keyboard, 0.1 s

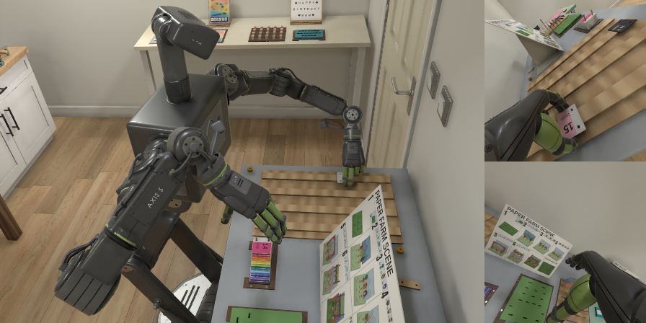R -27 649 602, 0 100 0, 96 0 -30, 96, tips 15 -12 123, 21 106 124, 4 106 125, -13 107 122, -28 104 102. L 300 1048 1181, 0 100 -1, 12 1 99, 58, tips 15 -10 124, 24 -83 126, 6 -83 125, -10 -40 66, -21 -39 60. Base. Camera 1069, -5 63 78, 100 7 0

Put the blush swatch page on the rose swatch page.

L> x16 index 0 -2 -1 middle 0 -1 0
